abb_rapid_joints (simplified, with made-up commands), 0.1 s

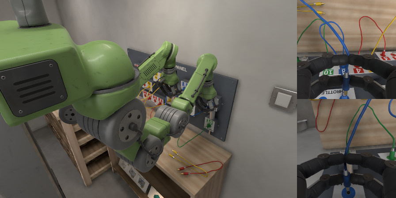R joints -11 24 49 47 117 149 43, 627 -100 282, 12 -1 -99, 6 100 -1, 0, tips 19 -8 130, 18 6 130, -18 11 132, -18 -11 132. L joints -18 5 83 35 107 152 40, 564 79 326, 17 10 -98, 0 99 10, 0, tips 19 7 130, 18 -4 130, -18 -11 130, -18 11 130. Torso joints 773. Base. Camera -51 -495 805, 54 67 -51, 76 -65 -6
T_ROB_R: MoveAbsJ [-11.2,24.0,49.4,46.7,116.5,149.1,42.6], v10, fine, tool0;
T_ROB_R: g_MoveTo 0.0;
T_ROB_R: Set_thumb [18.5,-8.4,130.0];
T_ROB_R: Set_index [18.4,5.6,129.5];
T_ROB_R: Set_middle [-18.4,10.9,131.9];
T_ROB_R: Set_ring [-18.4,-11.3,131.9];
T_ROB_L: MoveAbsJ [-18.3,4.5,83.1,35.0,106.5,152.3,39.6], v10, fine, tool0;
T_ROB_L: g_MoveTo 0.0;
T_ROB_L: Set_thumb [18.8,7.2,130.4];
T_ROB_L: Set_index [18.4,-4.0,129.9];
T_ROB_L: Set_middle [-18.4,-11.4,129.6];
T_ROB_L: Set_ring [-18.4,11.3,129.7];
Set_torso [772.8];
Set_base [0.0,0.0,0.0];

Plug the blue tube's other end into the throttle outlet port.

T_ROB_R: MoveAbsJ [-11.4,21.0,52.5,47.2,114.8,151.1,41.2], v150, fine, tool0;
T_ROB_R: Set_thumb [18.5,0.3,124.6];
T_ROB_R: Set_index [18.4,-7.5,121.3];
T_ROB_R: Set_middle [-18.4,-9.0,119.8];
T_ROB_R: Set_ring [-18.4,8.4,119.7];
T_ROB_L: MoveAbsJ [-18.3,4.9,82.6,34.9,106.7,152.1,39.8], v20, fine, tool0;
T_ROB_L: g_MoveTo 0.2;
T_ROB_L: Set_thumb [18.7,-2.7,123.8];
T_ROB_L: Set_index [18.4,10.4,120.3];
T_ROB_L: Set_middle [-18.4,2.6,121.5];
T_ROB_L: Set_ring [-18.4,-2.7,121.5];
Set_base [-0.1,0.0,0.0];
